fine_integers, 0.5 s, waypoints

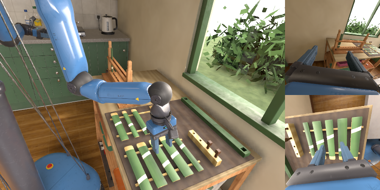R 109 -640 118, 5 -16 -99, -82 55 -13, 49. L 527 418 294, 54 -83 -14, -84 -55 0, 94. Base. Camera -319 -737 589, 78 35 -52, 45 -89 7
10904,-64039,11820,14505,-27455,2587,4872,52732,41825,29388,17532,-9498,15170,9400,0,0,0

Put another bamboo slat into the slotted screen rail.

3205,-67852,5580,13214,-28536,96,4872,52739,41833,29380,17537,-9498,15171,9400,-1,13,3
